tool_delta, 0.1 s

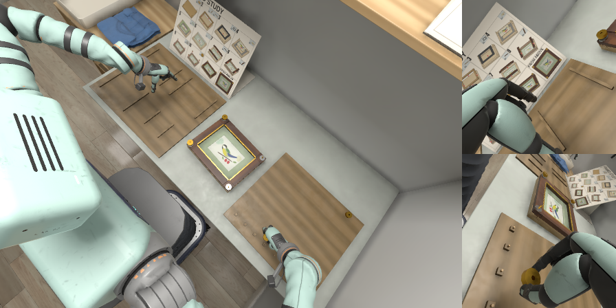R 190 781 -4, 0 100 -1, -35 1 94, 10, tips 13 23 104, 14 54 106, 6 38 54. L -197 711 546, 0 100 0, -80 0 -60, 60, tips 13 10 103, 13 -89 104, 5 -36 62. Base. Camera 871, 8 93 35, 100 -8 0

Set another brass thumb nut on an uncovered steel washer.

R514552499499500488490t501512497i501488497m500501499 L500500500500500500501t501500500i500500500m500500500 B500500500
